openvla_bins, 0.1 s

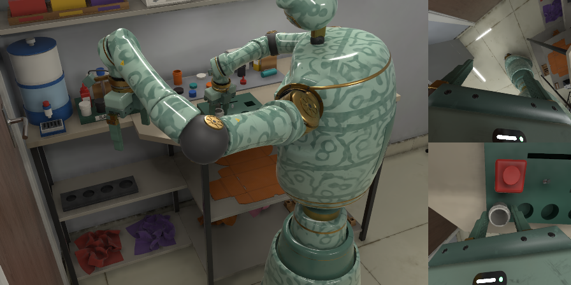R 16 -107 1657, -6 75 66, 80 -36 48, 49. L -195 -25 1062, 3 83 56, 39 -52 76, 110. Base. Camera 889, -3 -83 -56

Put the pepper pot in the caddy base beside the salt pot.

128 122 124 128 128 128 113 128 128 128 128 128 128 255 128 128 128
